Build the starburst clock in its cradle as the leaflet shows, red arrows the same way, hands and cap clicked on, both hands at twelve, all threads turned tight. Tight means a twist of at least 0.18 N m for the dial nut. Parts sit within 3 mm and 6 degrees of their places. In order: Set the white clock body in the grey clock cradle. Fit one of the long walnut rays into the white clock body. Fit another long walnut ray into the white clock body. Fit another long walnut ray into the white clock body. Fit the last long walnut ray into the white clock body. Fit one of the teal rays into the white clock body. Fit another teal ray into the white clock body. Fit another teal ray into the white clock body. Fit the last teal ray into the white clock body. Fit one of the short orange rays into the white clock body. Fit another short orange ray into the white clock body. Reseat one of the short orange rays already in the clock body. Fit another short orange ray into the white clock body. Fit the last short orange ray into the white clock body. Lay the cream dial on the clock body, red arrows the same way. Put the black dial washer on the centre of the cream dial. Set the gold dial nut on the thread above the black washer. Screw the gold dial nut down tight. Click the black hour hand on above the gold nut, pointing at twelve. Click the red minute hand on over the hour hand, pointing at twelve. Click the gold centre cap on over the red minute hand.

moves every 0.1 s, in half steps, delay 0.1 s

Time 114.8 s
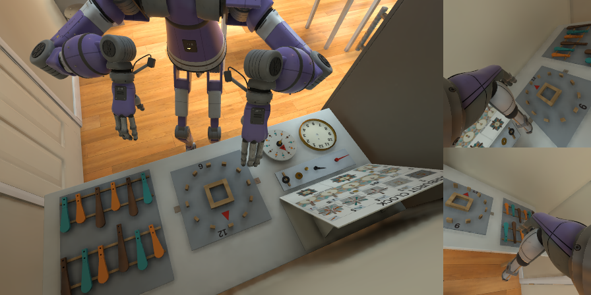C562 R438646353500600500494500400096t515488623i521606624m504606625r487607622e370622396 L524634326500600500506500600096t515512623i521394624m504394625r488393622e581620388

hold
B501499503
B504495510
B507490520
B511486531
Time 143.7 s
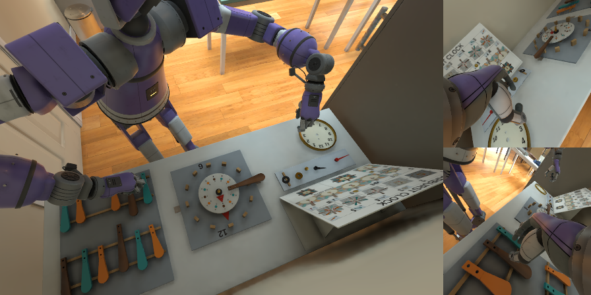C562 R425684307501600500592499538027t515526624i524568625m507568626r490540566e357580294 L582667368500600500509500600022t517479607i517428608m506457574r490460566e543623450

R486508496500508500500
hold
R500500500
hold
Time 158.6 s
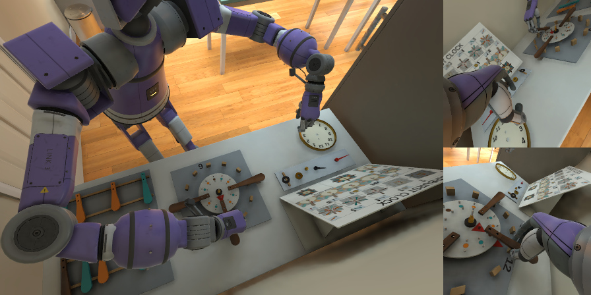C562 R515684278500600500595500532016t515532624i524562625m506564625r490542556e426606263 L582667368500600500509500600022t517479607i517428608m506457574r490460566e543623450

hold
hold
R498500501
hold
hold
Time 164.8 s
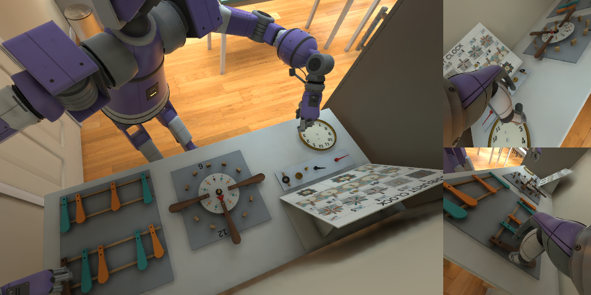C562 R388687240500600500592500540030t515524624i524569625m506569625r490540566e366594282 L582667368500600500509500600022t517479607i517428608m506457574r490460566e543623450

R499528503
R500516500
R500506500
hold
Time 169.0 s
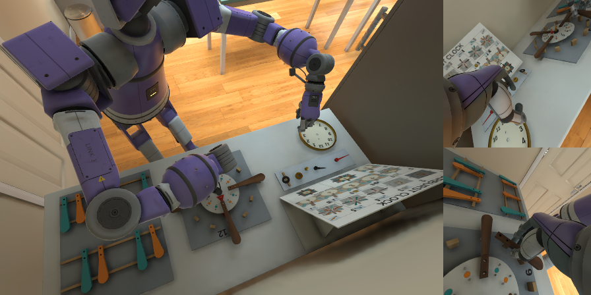C562 R485682318499600501400499503012t514532624i524559625m506560625r490542556e463611278 L582667368500600500509500600022t517479607i517428608m506457574r490460566e543623450

R569504555499444498500e593488574
R544516535499466498500
R518520515502484499500
R506512506502494499500
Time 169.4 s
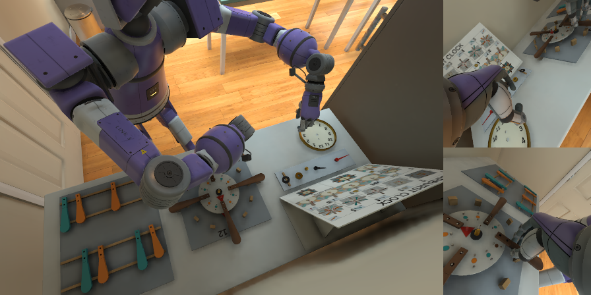C562 R498684328500600500405500469012t514532624i524559625m506560625r490543555e476610290 L582667368500600500509500600022t517479607i517428608m506457574r490460566e543623450

hold
hold
hold
hold
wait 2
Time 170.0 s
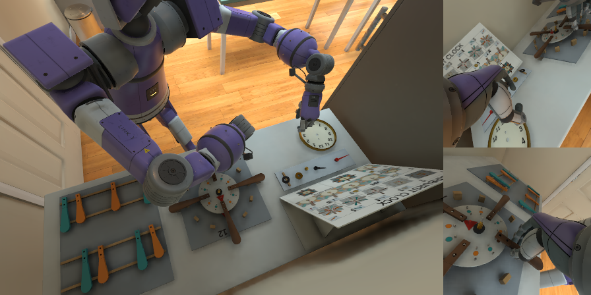C562 R498685329500600501405500468012t514532624i524559625m506560625r490543555e476611290 L582667368500600500509500600022t517479607i517428608m506457574r490460566e543623450

R500504496500492500500
R499508494500486500500
R498510496500490500500
R499510498
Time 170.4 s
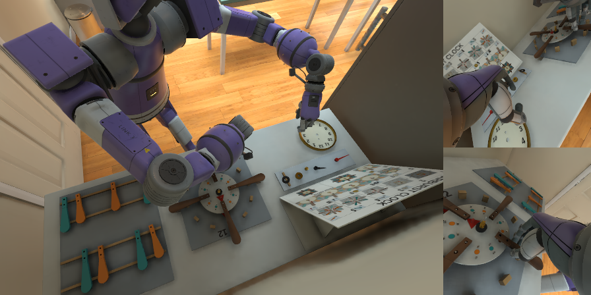C562 R498686328500600501408500461012t514532624i524559625m506560625r490543555e476611290 L582667368500600500509500600022t517479607i517428608m506457574r490460566e543623450

R500510500
R500510500
hold
hold
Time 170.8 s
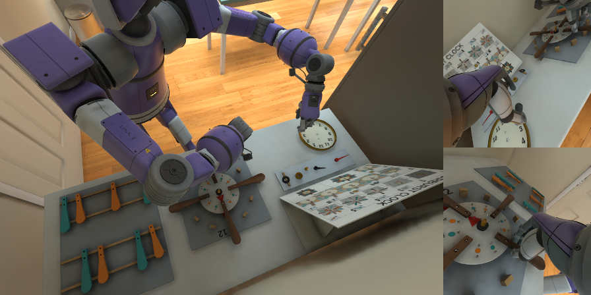C562 R498688328500600501408500461012t514532624i524559625m506560625r490543555e476612290 L582667368500600500509500600022t517479607i517428608m506457574r490460566e543623450

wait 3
Rt500506498i499498499m500496498
Rt500501500i500499500m500499500
Rt500499500i500501500m500501500
Rt500499500i500502500m500502500
Rt500498500i500503500m500503500
Rt500497500i500503500m500503500
Rt500494500i500507500m500506500r500498504
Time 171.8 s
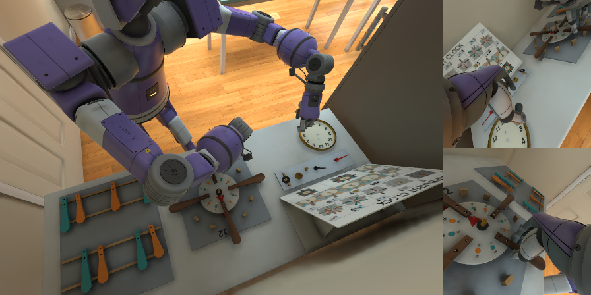C562 R498688328500600501408500461017t514529625i524561625m506562625r490543555e476612290 L582667368500600500509500600022t517479607i517428608m506457574r490460566e543623450

Rt501496500r500499505
Rr500499506
Ri500502500r500499506
R496488497500502500500r500499505
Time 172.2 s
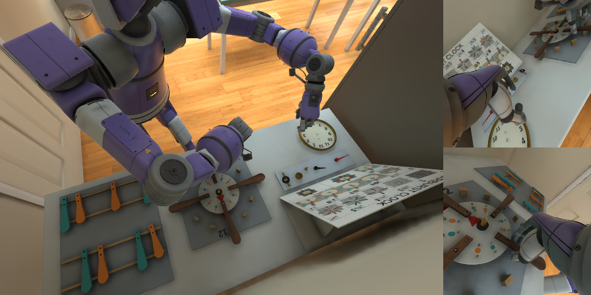C562 R498688328500600501408500461028t515525625i524568625m506568625r490542561e476612290 L582667368500600500509500600022t517479607i517428608m506457574r490460566e543623450

R488468495500508500500r500499504
R462464489500526500500
R426480477498554501500e433492436
R398494469500574500500e399498421
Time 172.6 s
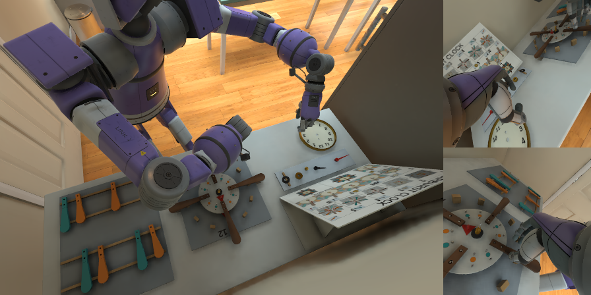C562 R492682326500600500403500475028t515525625i524568625m506568625r490540566e469610282 L582667368500600500509500600022t517479607i517428608m506457574r490460566e543623450

R387498464501580502500e372500417
R385500465501582502500e352500426
R386502467501584502500e335494440
R389502468501580502500e325486460
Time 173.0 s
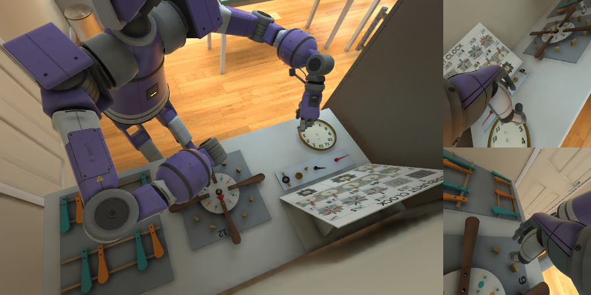C562 R468682318501600500406501535028t515525625i524568625m506568625r490540566e437609266 L582667368500600500509500600022t517479607i517428608m506457574r490460566e543623450

R388502466501578502500e314480482
R387500464501582502500e298470506
R388500466500582500500e301462537
R388502466500582500500
